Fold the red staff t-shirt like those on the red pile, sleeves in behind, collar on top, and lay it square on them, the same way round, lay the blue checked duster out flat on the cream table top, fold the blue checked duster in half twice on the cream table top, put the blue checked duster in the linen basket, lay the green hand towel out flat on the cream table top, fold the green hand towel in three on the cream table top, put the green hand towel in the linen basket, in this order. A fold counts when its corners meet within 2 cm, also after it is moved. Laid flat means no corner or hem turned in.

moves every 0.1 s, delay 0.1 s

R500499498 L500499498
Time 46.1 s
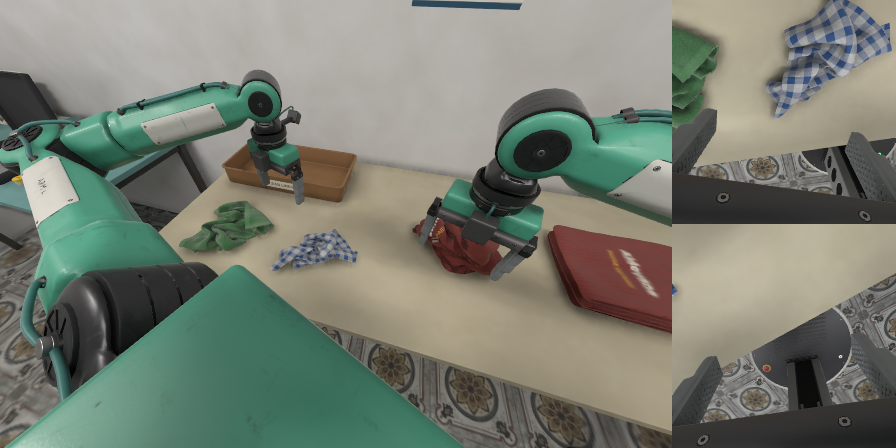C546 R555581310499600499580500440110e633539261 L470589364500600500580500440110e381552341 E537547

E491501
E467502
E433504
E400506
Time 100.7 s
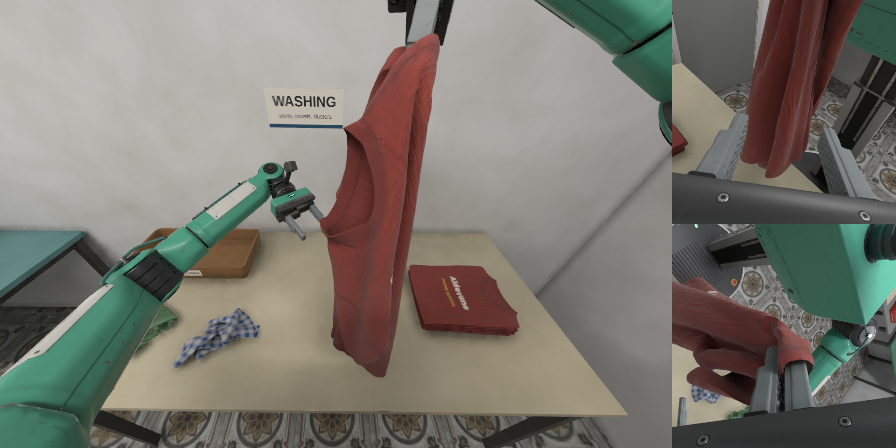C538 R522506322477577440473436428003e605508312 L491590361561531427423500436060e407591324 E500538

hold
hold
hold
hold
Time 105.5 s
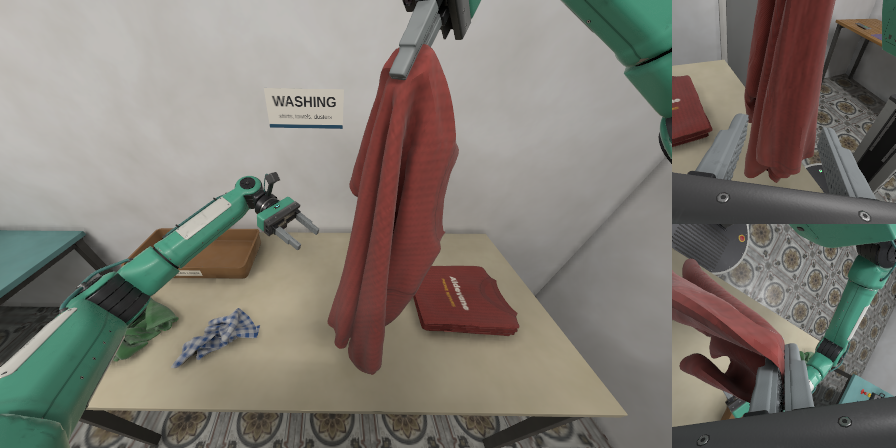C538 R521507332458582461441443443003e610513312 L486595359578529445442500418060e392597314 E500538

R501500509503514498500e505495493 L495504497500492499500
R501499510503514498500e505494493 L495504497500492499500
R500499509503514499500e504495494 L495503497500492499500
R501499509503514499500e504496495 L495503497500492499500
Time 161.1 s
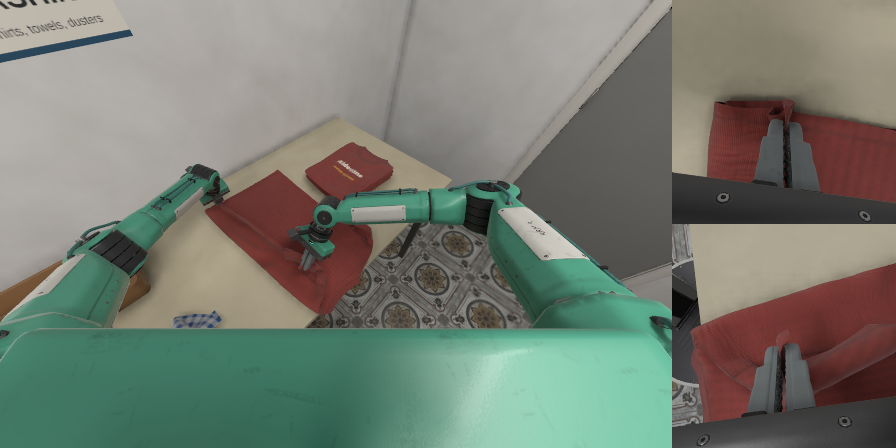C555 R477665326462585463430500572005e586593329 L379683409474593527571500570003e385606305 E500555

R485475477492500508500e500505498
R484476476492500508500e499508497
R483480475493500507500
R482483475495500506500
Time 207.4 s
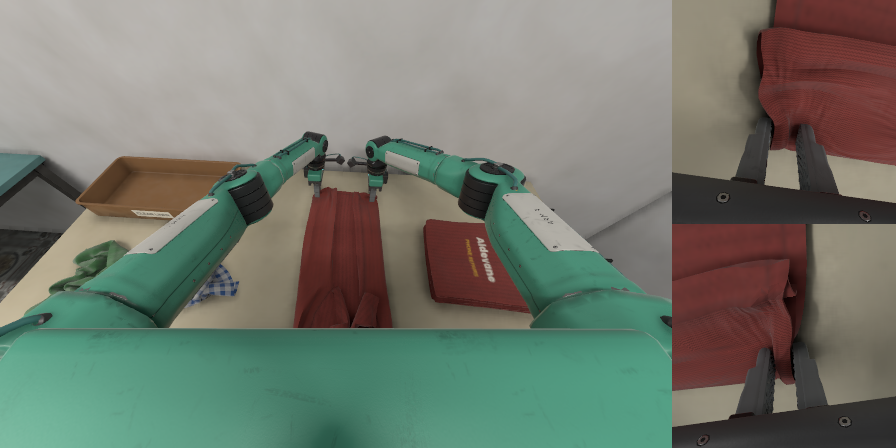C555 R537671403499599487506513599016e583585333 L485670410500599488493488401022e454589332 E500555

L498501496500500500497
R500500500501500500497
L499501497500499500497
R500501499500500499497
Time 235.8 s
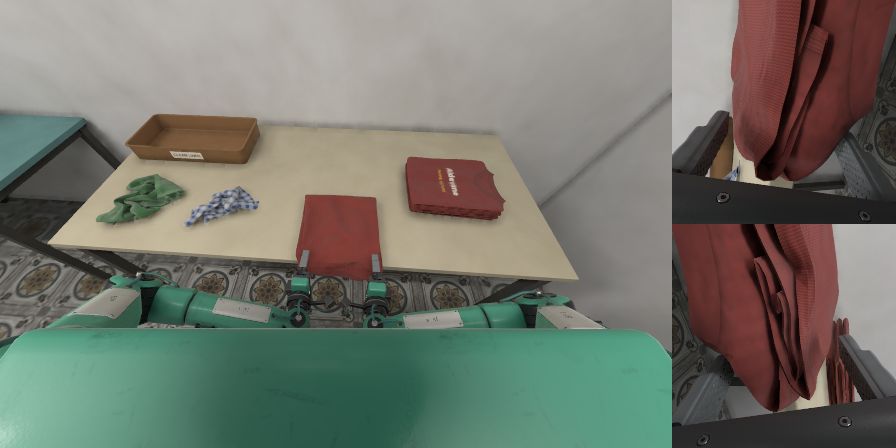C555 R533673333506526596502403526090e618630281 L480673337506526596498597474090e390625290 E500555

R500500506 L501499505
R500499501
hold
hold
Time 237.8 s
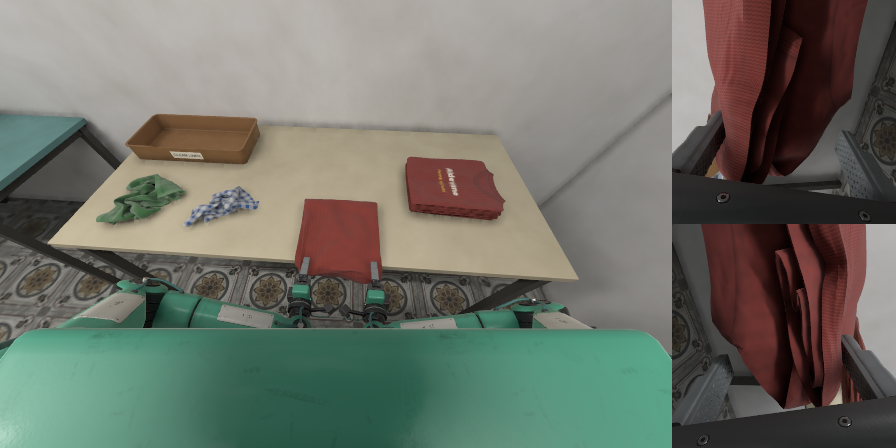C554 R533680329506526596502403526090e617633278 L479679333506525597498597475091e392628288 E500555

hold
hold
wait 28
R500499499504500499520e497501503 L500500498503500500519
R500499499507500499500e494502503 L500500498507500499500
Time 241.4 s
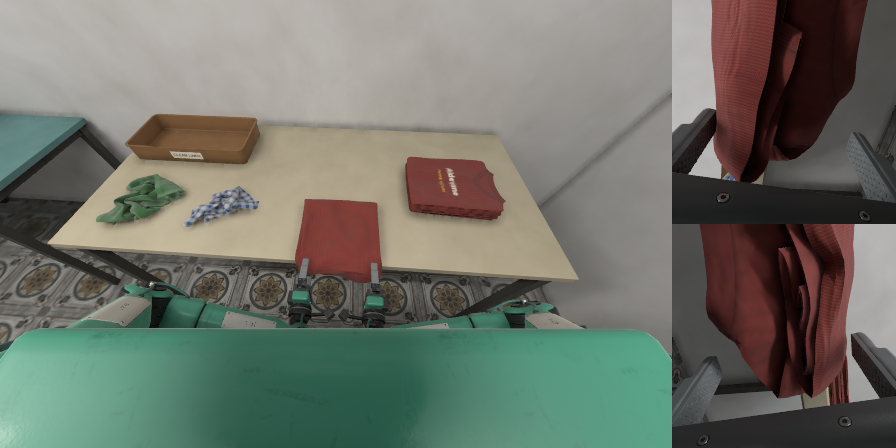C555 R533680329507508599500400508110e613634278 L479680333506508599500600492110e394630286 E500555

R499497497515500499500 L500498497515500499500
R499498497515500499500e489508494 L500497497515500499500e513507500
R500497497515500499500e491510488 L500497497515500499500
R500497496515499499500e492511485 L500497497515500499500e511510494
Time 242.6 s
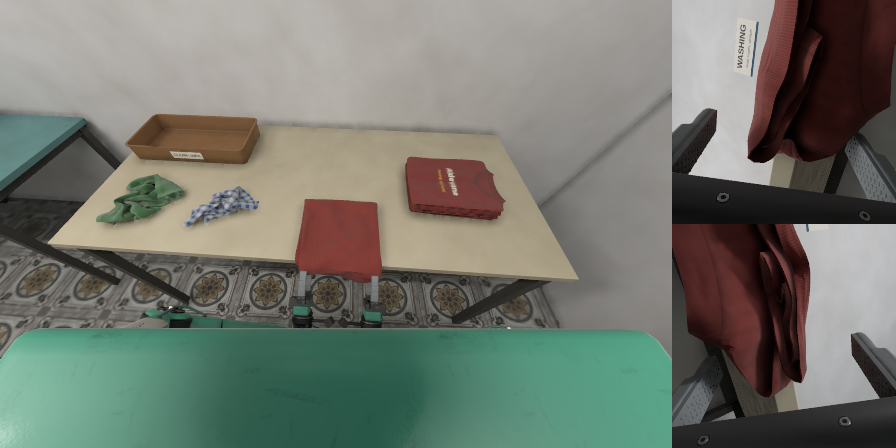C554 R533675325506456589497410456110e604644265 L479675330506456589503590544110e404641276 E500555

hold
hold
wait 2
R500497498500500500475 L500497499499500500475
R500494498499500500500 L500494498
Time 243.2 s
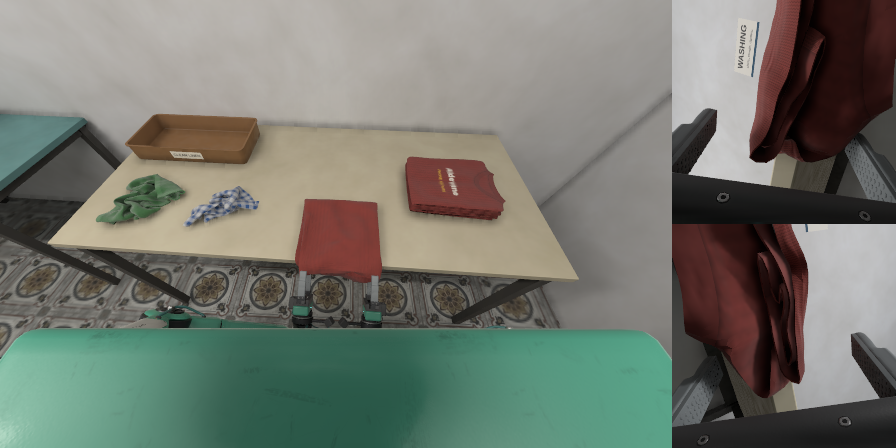C554 R533675325506456590497410456110e604644265 L479675330506456589503590544110e403641275 E500555

R499491498497500500500 L500491498498500500500
R500489498496500500500 L500489498496500500500
R500489498495500501500 L500488498494499501500
R500490498493500501500 L500489498493500501500
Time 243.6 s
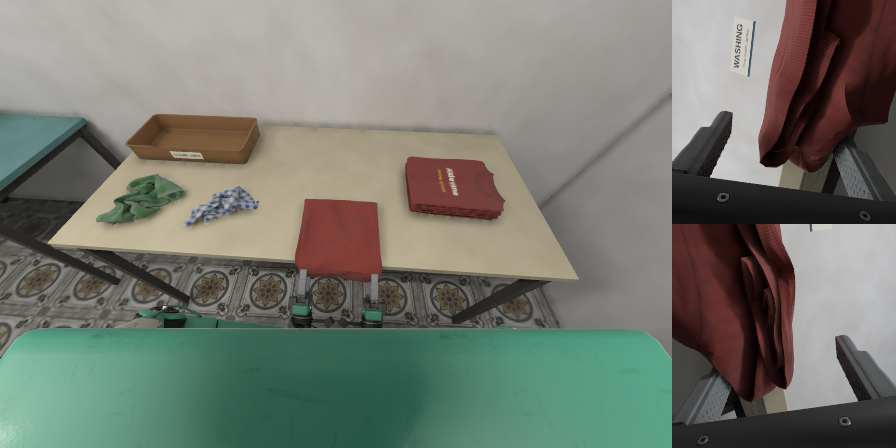C555 R532671325506459591497409459085e607643264 L479671329506459591503591541085e400639275 E500555

R500490498493500500500 L500490498494500500500
R500491497494500500500 L500491498494500500500
R500492498495500501500 L500493498495500500500
R500494499496500500500 L500495498496500501500
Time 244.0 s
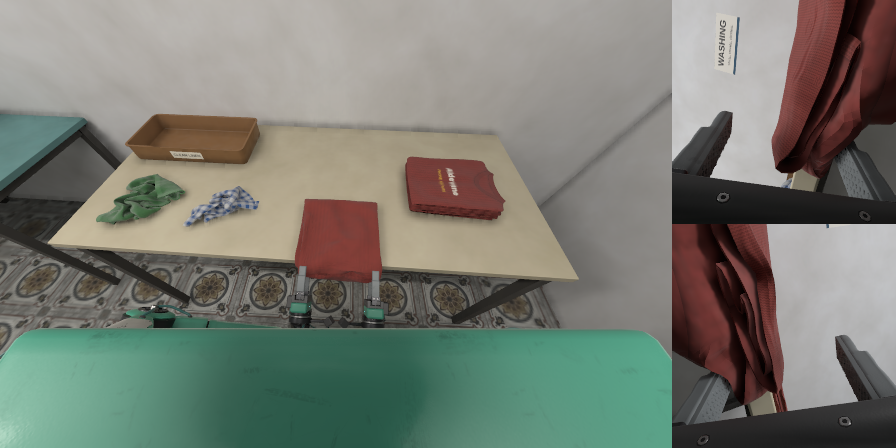C554 R532668324506469595498405469085e611641263 L479667329506469595502595531085e396637275 E500555

R500497499 L500497499
R500499499500500500500
hold
hold
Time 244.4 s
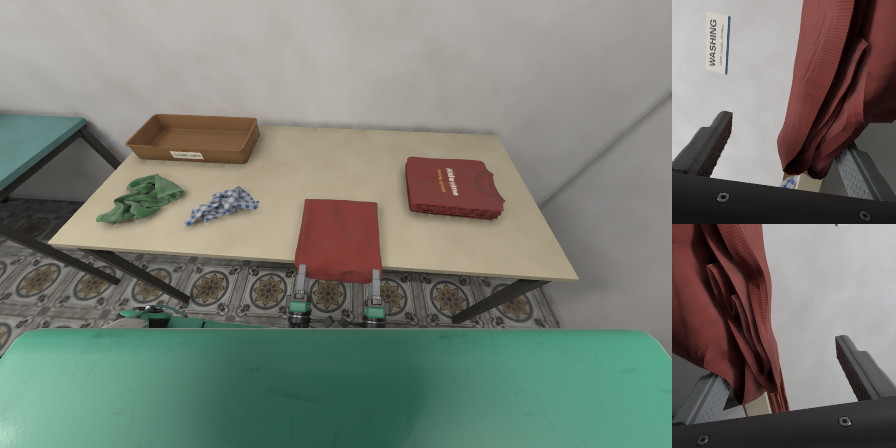C554 R532666324506472596498404472085e613641263 L479666329506472596501596528085e394636275 E500555

R500499500499500500460 L500499500498500500460
R500499501497500500500 L500499501496500500500
R500500503494500501500 L500500502495500500500
R500500503493500501500 L501500503494500500500
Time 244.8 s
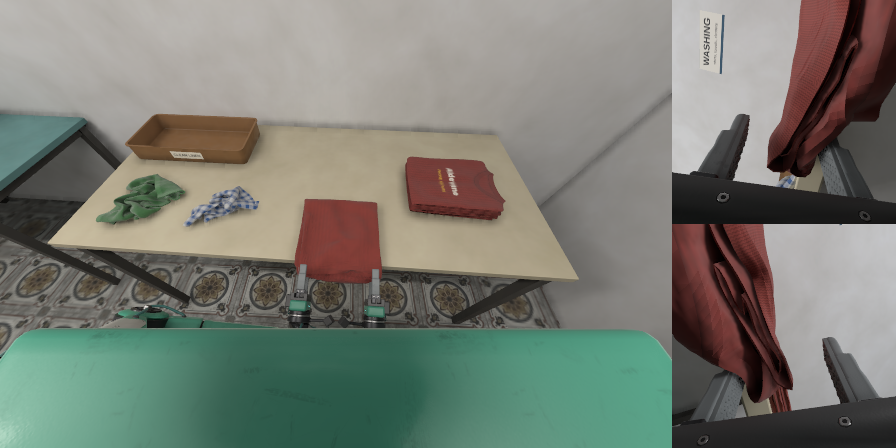C554 R532666325506474596498403474065e613640263 L479666329506475597501597525058e394636275 E500555

R500500503492500500500 L500500504493500501500
R501500504492500500500 L500500505492500501500
R501500503494500501500 L500500503494500500500e496496504
R500499502497500501500 L500499501496500500500
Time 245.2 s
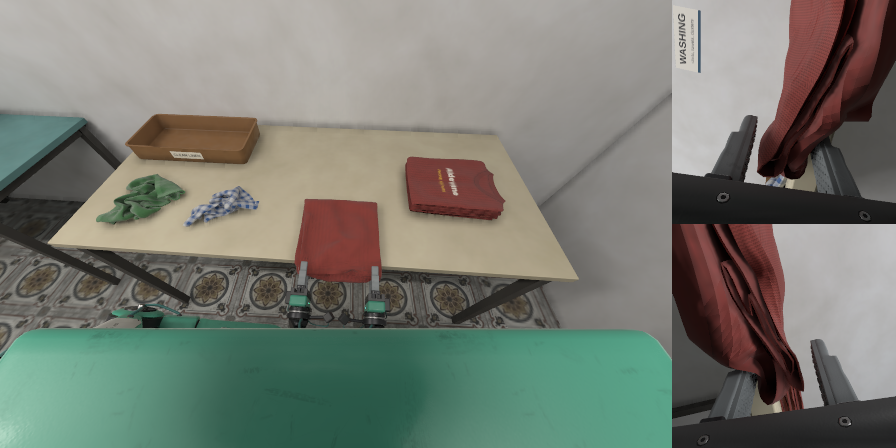C554 R533667327506487599499401487045e615639262 L479666331506487599501599513045e392635275 E500555

R500499501498500500500 L500499500
R500499500 L500499500
hold
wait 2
R500499497501500500515 L500498497501500500515
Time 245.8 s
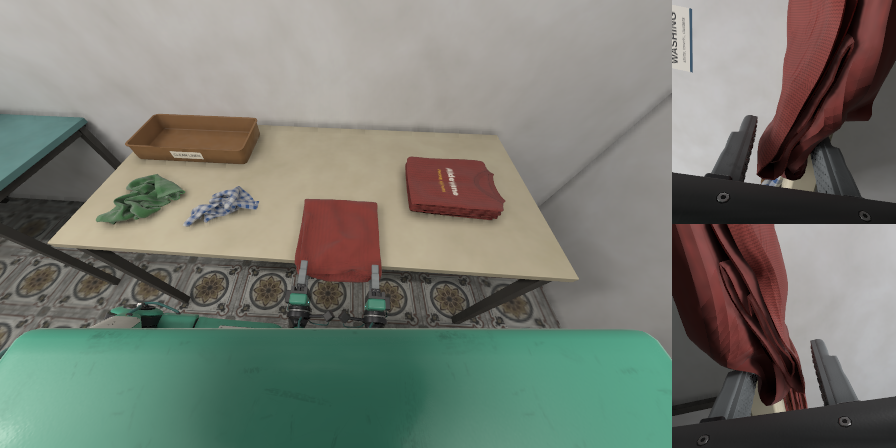C554 R533666327506489599499401490045e616639262 L479666331507489599501599511045e391634276 E500555

R500498494502500500500 L500498495
R499497492503500500500 L500498492502500500500
R499497491504500500500e498501501 L499497491504500500500
R499497490504500500500 L499496490504500499500
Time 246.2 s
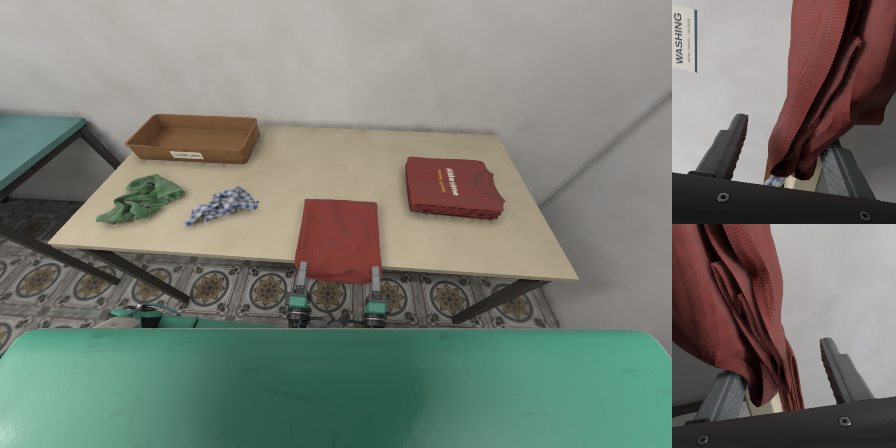C554 R532666325506486599499401486060e615639261 L479666329507487599501599513060e391634275 E500555

R499496490504500500500 L499497490504500499500
R499497490503500499500 L500497490504500500500
R499497492503500499500 L500497491503500500500
R500497494503500500500 L499497493502500500500
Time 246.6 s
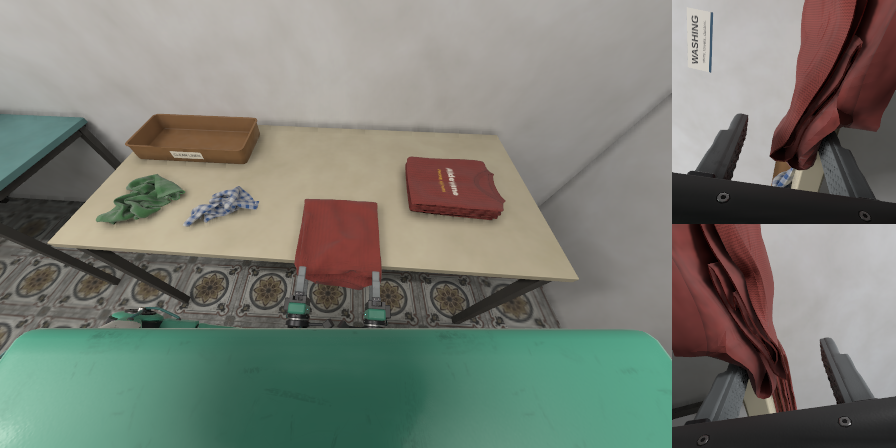C554 R532665321506481598499402481060e615640261 L479665325506481598501598519060e391635273 E500555

R500498495 L499498495502500500500
R500499496501500500500 L500499497
R500499498
hold
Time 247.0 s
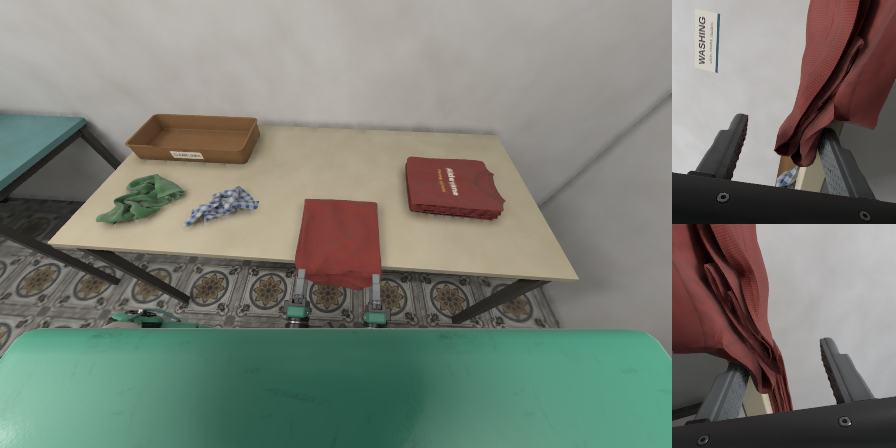C554 R532664319506479598499402479060e615640260 L479664324506479598501598521060e391636272 E500555

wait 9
R500500501501500500495 L500500501501500500495
R500500503503500500500 L500500502502500500500
R500500505504500500500 L500500504504500500500
R501500506504500500500 L501500506505500500500
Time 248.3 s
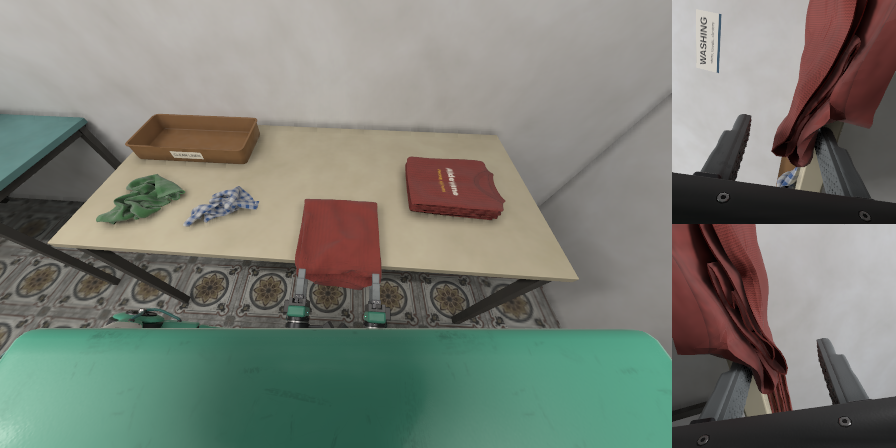C554 R532665320506477597499403477055e614640261 L479664325506478597501597522055e392636273 E500555

R501501506505500499500 L501501507505500500500
R501501506505500499500 L500501506505500499500
R500501506504500500500 L500500506505500499500
R500500505504500500500 L501500505504500500500
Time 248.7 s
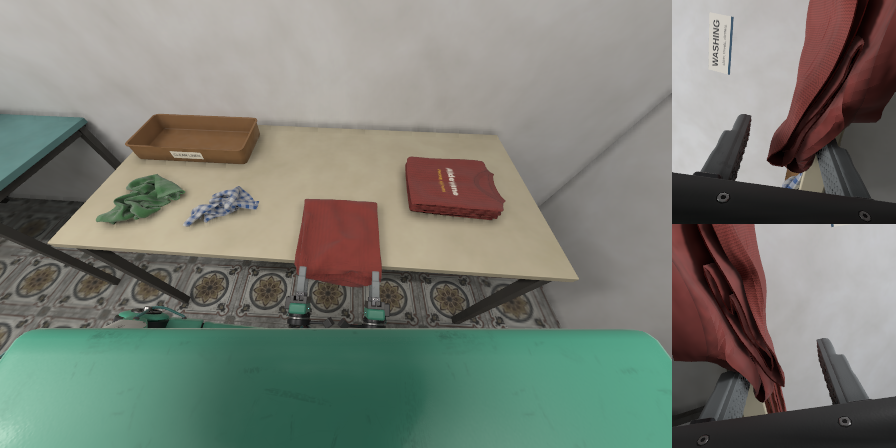C554 R532665323506470595498404470055e613641262 L479665327506471595502596529055e394637274 E500555

R500500504504500500500 L501501504503500500500
R500500502 L500501503502500500500
R501500501501500500500
hold
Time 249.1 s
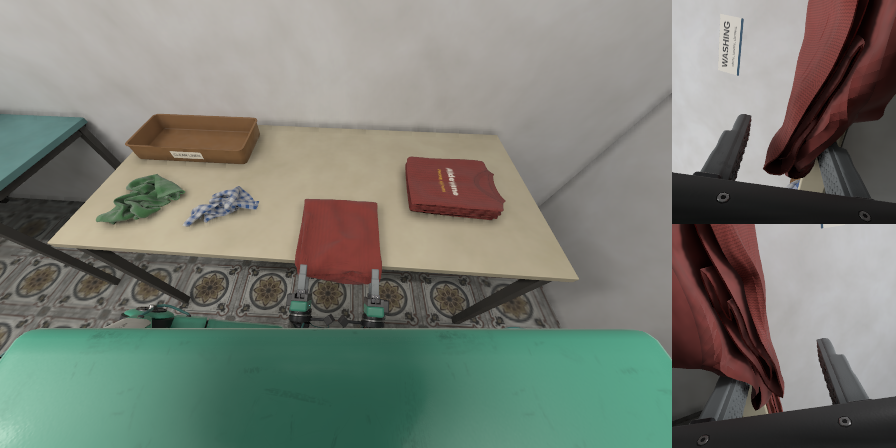C554 R532665325506466594498406466055e611641263 L479666329506466594502594534055e396637275 E500555

hold
L500499499
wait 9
R500500499498500500485 L500500499499500500485e500498503
R499500498496500500500 L500500498496500500500
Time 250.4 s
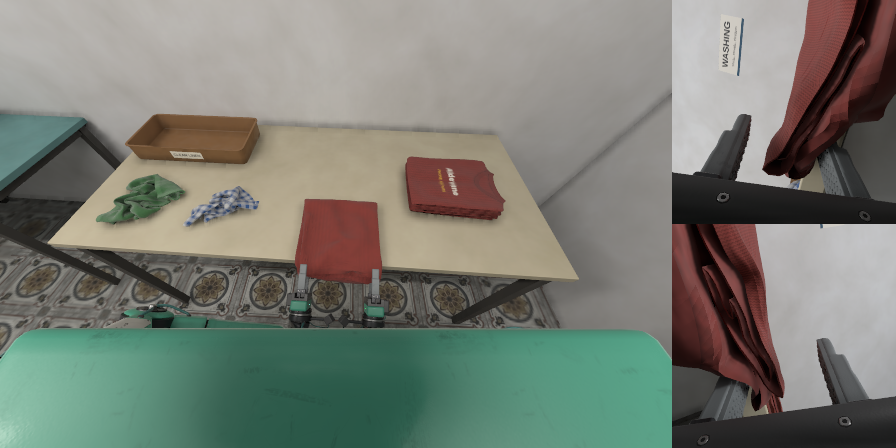C554 R533666325506466594498406466055e611641264 L479666330506466594502594534055e396637275 E500555

R499500498494500500500 L500500497493500500500
R500501498492500501500 L500500496492500501500
R500501497491500501500 L499501497491500501500
R499501497491500500500e506497500 L500501497491500500500
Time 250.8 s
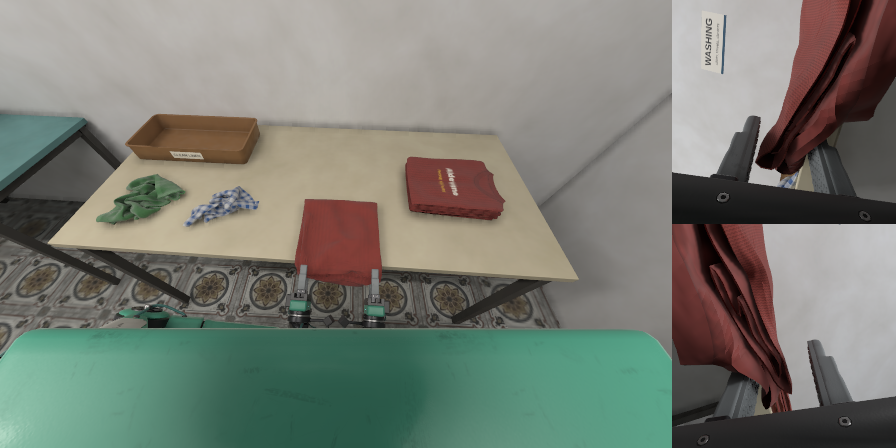C554 R532666325506476597499403476040e613641262 L479666329506476597501597524040e394636275 E500555

R500500498492500500500 L500501497492500500500
R500500498492500501500 L500500497493500501500
R500501498494500501500 L500500497494500501500
R500500498496500500500 L500500498496500500500
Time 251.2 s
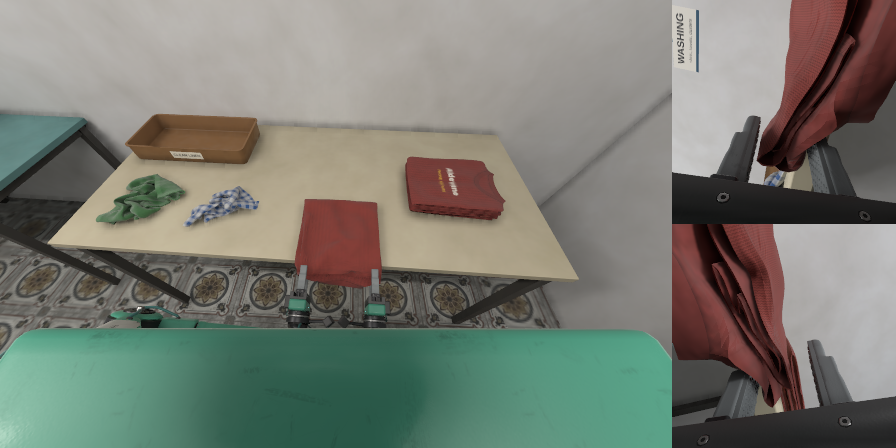C555 R532667324506488599500401488040e615639262 L479667328507488599500599512040e391635273 E500555

L500500499498500500500
R500499500499500500500
hold
R500499499
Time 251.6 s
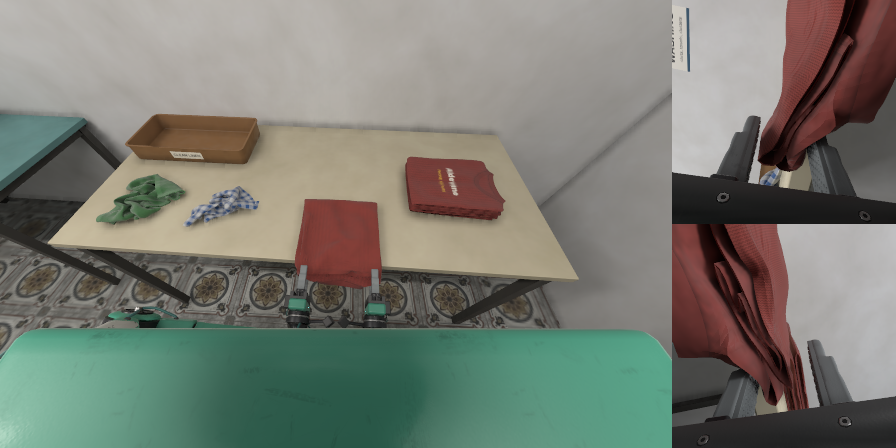C554 R532667324506491599499400491040e616639261 L479667328507491599500600509040e390635273 E500555

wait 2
R500503499500500500460 L500503499500500500460
R500507500 L500506499
R500505500 L500504499
hold
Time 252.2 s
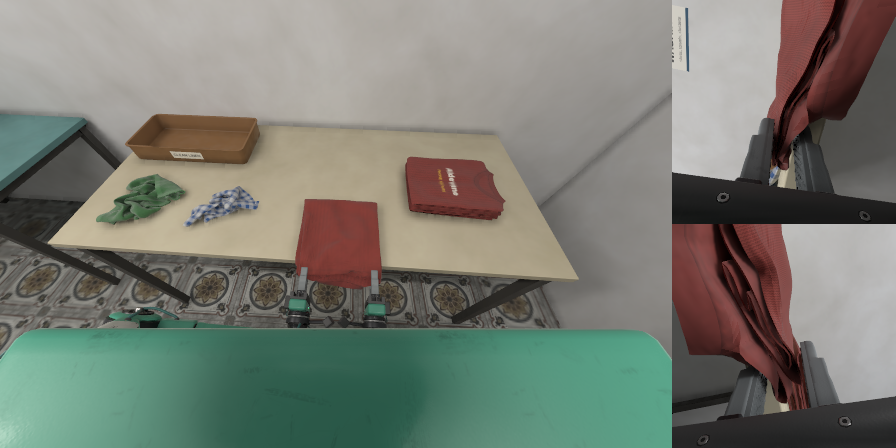C554 R532668324506491599499400491017e615639261 L479668328507491599500600509008e391635273 E500555

hold
hold
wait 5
R500493500497500500500 L500493500497500500500
R500486500493500500500 L500486501493500501500e492492505
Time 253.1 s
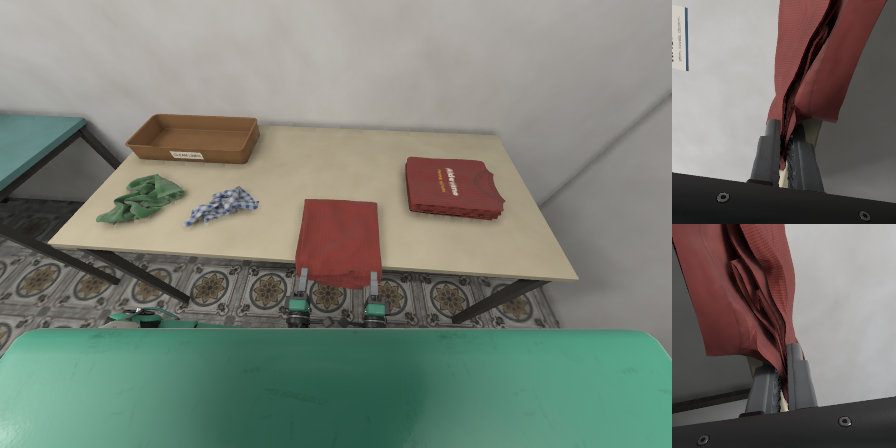C554 R532669324506492599499400492007e615640261 L479669328507492599501600508007e391635273 E500555

R500479501489500501500 L500479502489500501500e488489507
R501475502487500501500 L500475502486500501500e487489506
R501472503485500501500 L500472503485500501500e488489506
R501472505485501501500 L500472505486500501500e491489508
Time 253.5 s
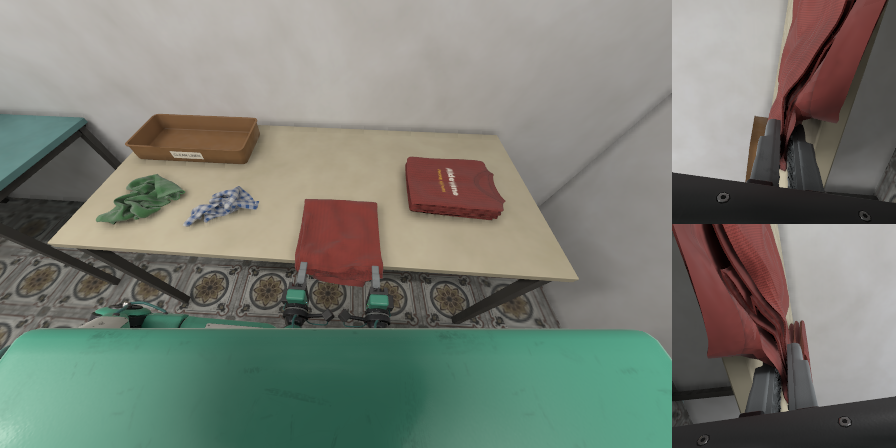C554 R532659325506509599501400509007e619637261 L479659329507510599499600490007e386631275 E500555

R500472507487501501500 L501472508487500501500e494490511
R500472509488500501500 L501472510488500501500e497490514
R501472512488500501500 L501472512488499501500
R502472514488500500500e499494520 L501472514488499501500
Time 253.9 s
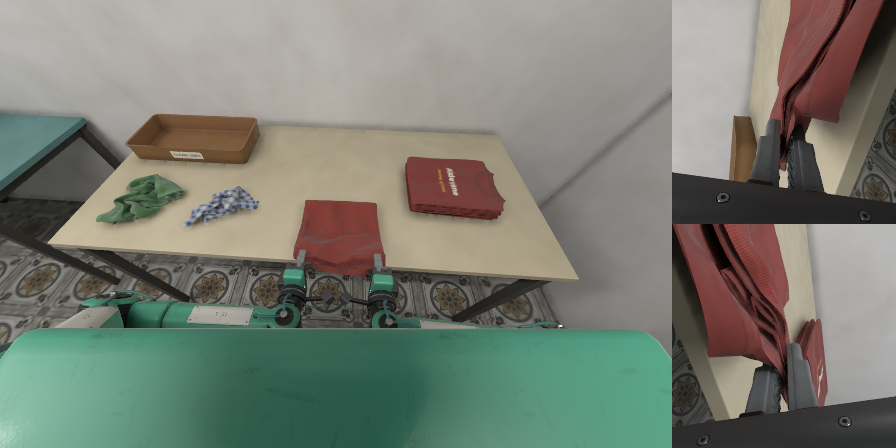C554 R533647329506529596502404529007e622634265 L479647333507529596498596471007e383627279 E500555

R502472514488500500500e496494523 L502472514488500501500
R501471514488501501500e494495523 L501472514488500501500
R501471513488501501500e491495524 L501471514488500501500
R501472513488500501500e490495526 L501471514488500501500
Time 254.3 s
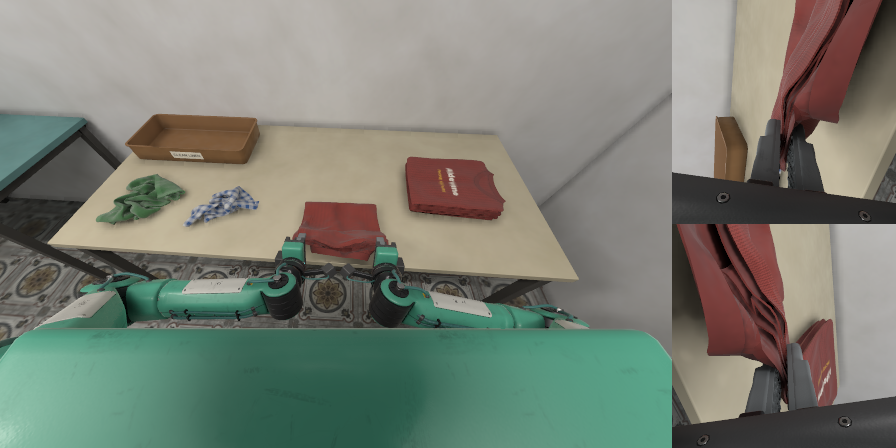C555 R533636335506546589503411545007e620632273 L480636339506546589497589455007e384623287 E500555

R502472513488500501500 L501472514488499500500
R501472514488500501500 L501472514488499500500
R501473515488500501500 L502473515488500501500
R501474516488501501500 L502474516487500501500
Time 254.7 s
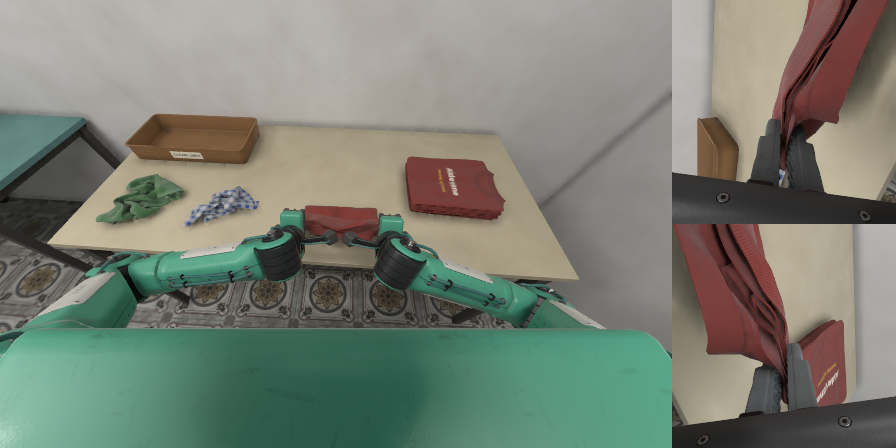C555 R534624342505561579504421561007e615630284 L480623345505561579496580439007e388617297 E500555

R502475518487501501500 L502476518487500501500
R502476520487500501500 L502477520487500501500
R502477521487500501500e491477533 L502477520487500501500e513481524
R502478520487500501500e505459540 L502476520487500500500e512479523
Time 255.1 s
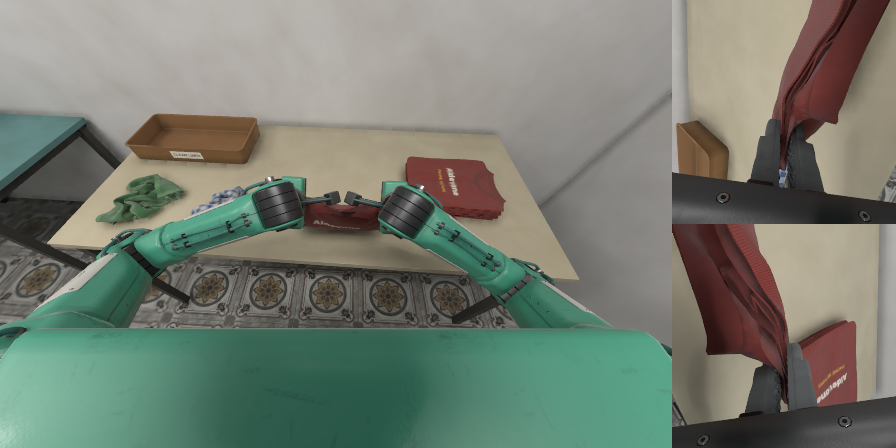C555 R535614350504575566505434575007e608626297 L481614354504575566495566425007e394611308 E500555

R502477520487500501500e512450539 L502477520487500500500e508470525
R503477520487500501500e509453533 L502477520487500501500e504461526
R503476520487500501500e505457527 L501476521487500501500e501454525
R502476520487500501500e502461524 L501476520487500501500e501453522
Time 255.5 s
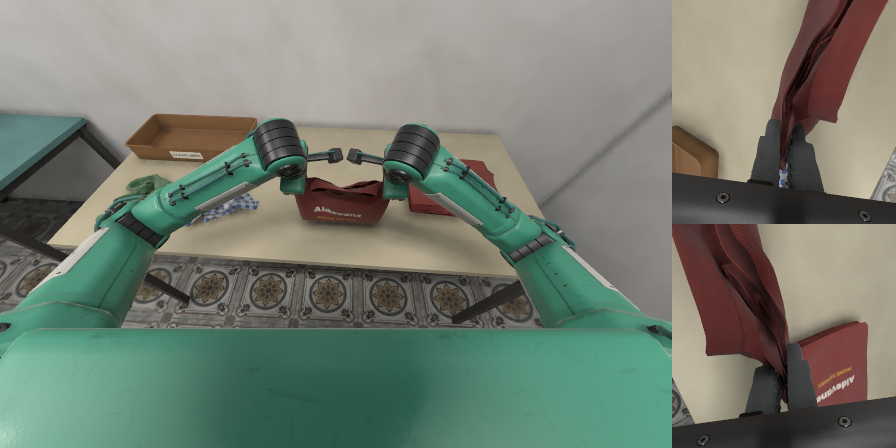C555 R535604359504586551506449586007e610607312 L482604363503586550494550414007e398598318 E500555

R501476519487500501500e500462521 L501476519487500501500e502453520
R501475518487500501500e499462519 L502475518487500500500e504454517
R501473516487500502500e499461517 L502473516487500500500e505454514
R501472514487500502500e499459515 L502472514487500501500e507454513
